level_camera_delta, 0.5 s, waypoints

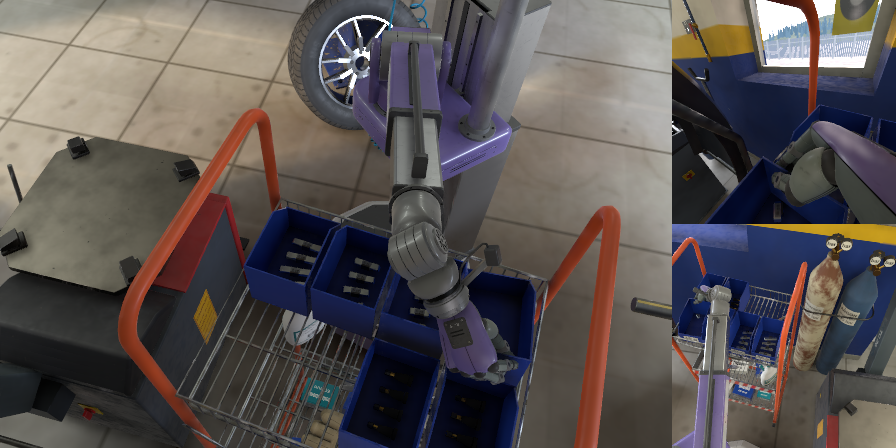R 259 813 305, 67 74 5, 0 6 -100, 0, tips 16 42 122, 21 54 121, 6 53 123, -12 50 119, -28 53 107. Camera 2047, 0 83 56, 100 0 0

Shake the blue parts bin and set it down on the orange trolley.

R500504499499500500500t500510495i499495499m499497498r500499500l500500500
